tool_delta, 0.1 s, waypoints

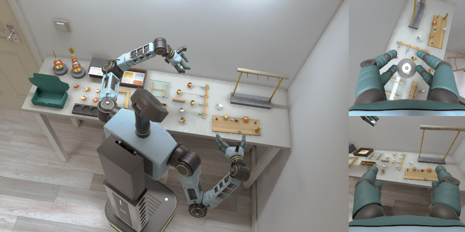R 365 1335 715, -3 34 94, 100 0 3, 112, tips 19 -66 131, 19 66 131, -19 66 131, -19 -66 131. L 140 1295 1150, 64 76 12, 18 0 -98, 38, tips 19 27 131, 19 -27 131, -19 -28 131, -19 28 131. Base. Camera 1608, 5 85 53, 100 -6 0

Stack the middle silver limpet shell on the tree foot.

R500500500500500500500i500500500m500500500 L500500500500499500500t500500500i500500500m500510498r500491498 B492541524
